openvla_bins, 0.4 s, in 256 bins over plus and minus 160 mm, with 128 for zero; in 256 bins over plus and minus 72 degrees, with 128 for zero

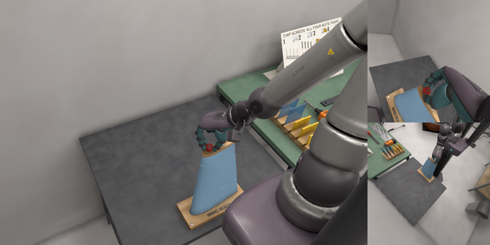R 74 68 886, -4 71 70, -87 -37 33, 14, tips 13 31 124, 25 59 125, 6 60 125, -10 43 56, -22 41 51. Base. Camera 1041, 4 -71 -71

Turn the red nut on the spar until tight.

128 127 129 130 86 87 86 129 120 129 127 137 128 128 137 129 128 126 131 128 127 130 128 128 128
